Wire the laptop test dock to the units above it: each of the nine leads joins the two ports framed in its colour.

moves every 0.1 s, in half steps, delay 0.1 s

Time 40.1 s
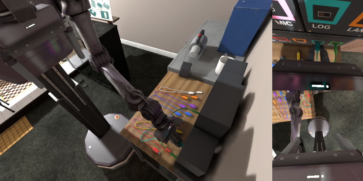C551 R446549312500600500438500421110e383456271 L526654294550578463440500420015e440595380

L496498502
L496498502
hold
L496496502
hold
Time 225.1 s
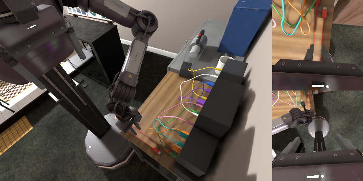C551 R447549311499600500438500421110e382456271 L478659312525595481440500420022e498563386

L514534488
L519526484
L520518485
L519510484
L512508489
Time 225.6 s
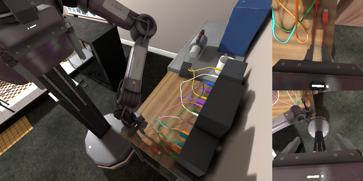C551 R447549311499600500438500422110e382456271 L483667308525595482440500420022e497565383

L505508496
L493506507e499498494
L480502515
L462502527500500500497
L449500538502500501496
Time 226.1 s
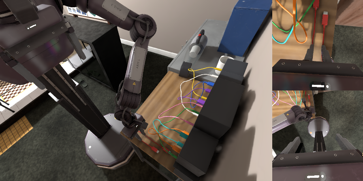C551 R447549311499600500438500421110e382456271 L482668309525595481440500420022e496565382

L446500543502500501509
L446502543e497508515
L447502541e498506510
L446500538e496508512
L450500536e494510513
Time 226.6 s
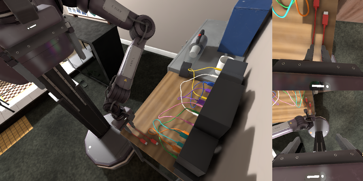C551 R447549311499600500438500421110e382456271 L467668319525595482440500420021e496567387

L458498532e495508511
L475486519e499502509
L492470504498500499500
L506448495494500491500
L512434489489500485500
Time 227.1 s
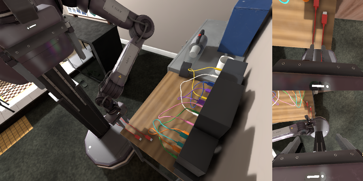C551 R447549311499600500438500422110e382456271 L461664325526595481440500420021e495568390

L510454492491500489500
hold
hold
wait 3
L497500500
hold
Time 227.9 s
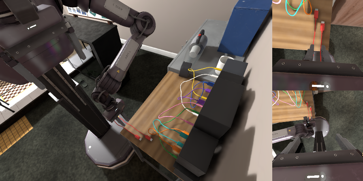C551 R447549311499600500438500421110e382456271 L462656323532592476440500420021e496566393

hold
L517510490496498495478
L539522479492498490500e517474465
L559530471489498485500e520466451
L574532464485496480510e515468444
L572524460483496479506e505476447
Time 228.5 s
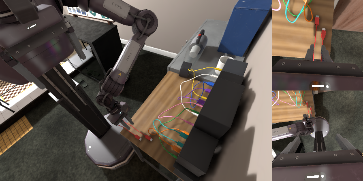C551 R447549311499600500438500422110e382456271 L471661319539588472441500419020e499562386

L566512458485498480500e499484453
L553502466490498486500e499490467
L536498476494498491500e498494482
L515498489e499498492
hold
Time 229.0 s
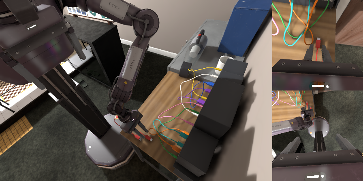C551 R447549311499600500438500421110e382456271 L487665309553577464444500417026e500557375

hold
hold
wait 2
L505506496500504500500
L507514493500508500500e497500493
L505516493e496506499
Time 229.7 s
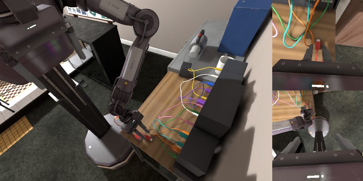C551 R447549311499600500438500421110e382456271 L488665308553577463443500418026e500557375

L501514498500502500500e494510501
Le497506500
hold
hold
L497500500500500500481
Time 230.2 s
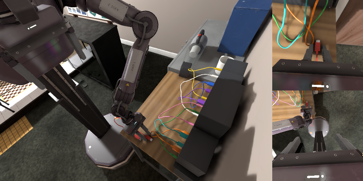C551 R447549311499600500438500421110e382456271 L489668307552577462441500420026e499558374

hold
hold
L500498500
hold
hold
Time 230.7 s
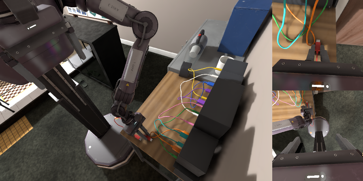C551 R447549311499600500438500421110e382456271 L489668307551577462440500420015e499558374

hold
hold
L481484513
L464470531
L455464554
L460462572
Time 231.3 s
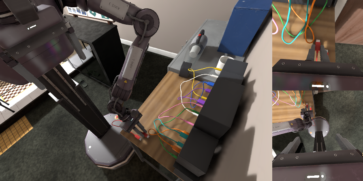C551 R447549311499600500438500421110e382456271 L484664312551577462440500420015e500557376

L488454580
L521448578
L538454571e528446561
L545462561e516474606
L555470558e503484624
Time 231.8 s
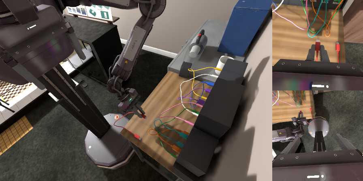C551 R447549311499600500438500422110e382456271 L487652332551577462440500420015e507544386

L573474556e492478626
L586482541e482478619
L596492513e477488596
L596502484e479506554
L590510458e489520512
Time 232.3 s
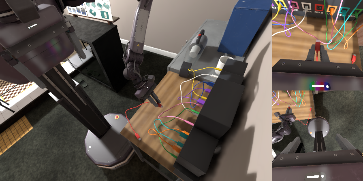C551 R447549312499600500438500421110e382456271 L510647342552576462440500420015e505539418

L583516441e503524475
L576518433e510522451
L569516436e511518442
L561514445e509518445
L550510457e506516453
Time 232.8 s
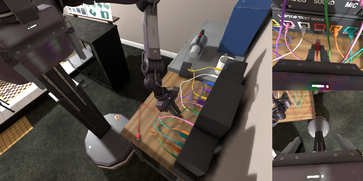C551 R447549311499600500438500422110e382456271 L533652325551577462440500420015e505545412

L536506469
L524502480
L509498491
hold
hold
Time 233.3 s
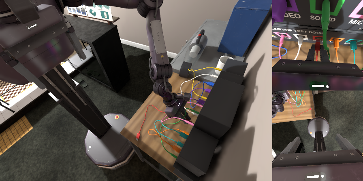C551 R447549311499600500438500421110e382456271 L540654319551577462440500420015e506548404

hold
hold
L498498499
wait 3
L497498498
L499498494
L502498494
L503498495
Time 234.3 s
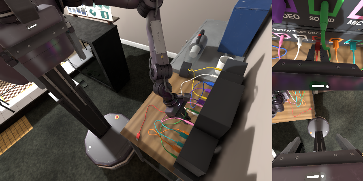C551 R447549311499600500438500421110e382456271 L541654319552577462440500420015e506548403

L506498495
L507498493
L512498489
L519496484500500500500
L524496480
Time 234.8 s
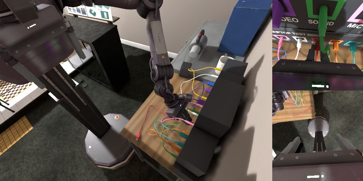C551 R447549312500600500438500421110e382456271 L542654318551577462440500420015e506548402

L528496478
L528494478
hold
L521494483
hold
L520494485
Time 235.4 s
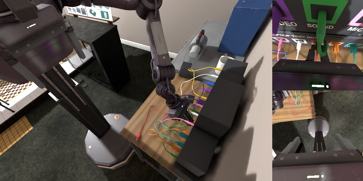C551 R447549312500600500438500421110e382456271 L543654317551578463440501420015e506549401

L510496492
L500496500e502494501
L497496500e502494501
L494496501
hold
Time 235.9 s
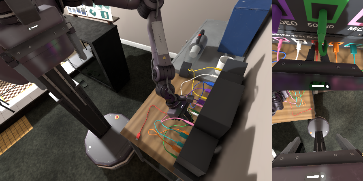C551 R448550311499600500438500422110e382456271 L543654317551577462440501420015e506548401

hold
hold
hold
L496496499500500500511
L498494499
hold
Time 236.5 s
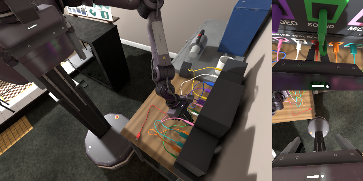C551 R447549311499600500438500421110e382456271 L543654317552577462440500420015e506548402

hold
hold
hold
hold
hold
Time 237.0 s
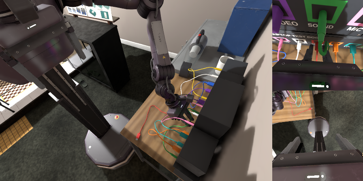C551 R447549311499600500438500421110e382456271 L543654317552577462440500420026e506548402

hold
L497498500
hold
L496496502
L485480511500502500500
L471464521500504500500
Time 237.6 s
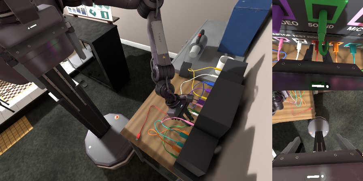C551 R447549311499600500438500421110e382456271 L542653317552577462440501420026e506548402

L451462539499512502500
L432470552500522503474e495466563
L423482561503528502500
L423490558503532502500
L423496554502534501500
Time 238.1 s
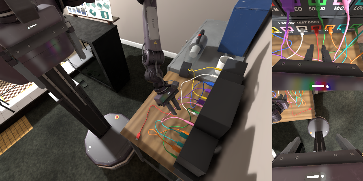C551 R447549311499600500438500421110e382456271 L527645330543578454427500432016e505540418

L423498547502534501500
L424500542503536502500
L427500534503536502500
L429504518503534502500
L430510502503534502500e491510509
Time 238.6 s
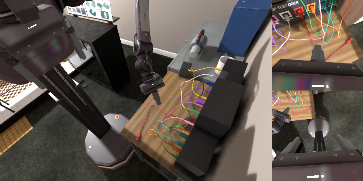C551 R447549311499600500438500422110e382456271 L506645342524579444408500460000e498535433

L434514483503534500500e499520494
L435518467503534500500
L438520452503534502500
L440524446504534501500
L445532439503534500500
